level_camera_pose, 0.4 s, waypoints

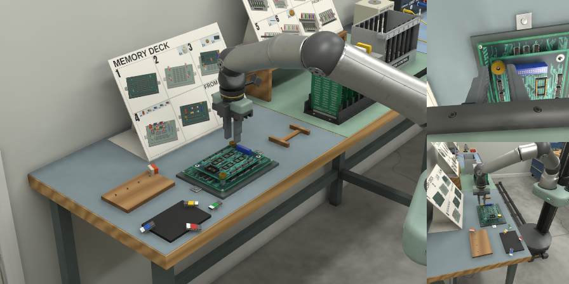R 36 942 1737, 0 100 0, 71 0 -71, 24. Base. Camera 1004, -1 48 88, 100 2 0
R509736684500600500571500429024 B500500500

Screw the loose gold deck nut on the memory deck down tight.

R509735684500600500600500510024
